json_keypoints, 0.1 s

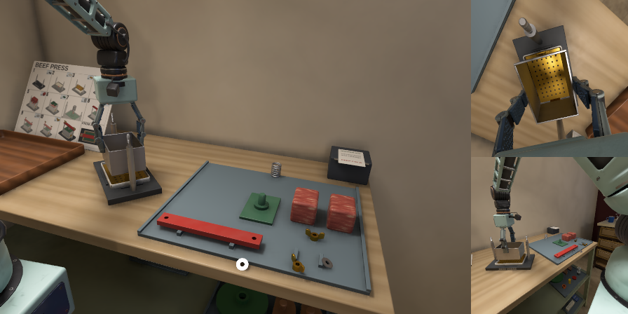R 560 74 116, -1 0 -100, -66 75 1, 91. Base. Camera -173 -371 440, 90 15 -40, 18 -98 5
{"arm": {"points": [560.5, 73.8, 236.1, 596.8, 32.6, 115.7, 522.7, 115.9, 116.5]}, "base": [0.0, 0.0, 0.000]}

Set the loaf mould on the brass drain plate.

{"arm": {"points": [560.2, 73.8, 219.6, 594.2, 35.4, 99.2, 524.9, 113.3, 100.0]}, "base": [-0.2, -0.1, 0.000]}
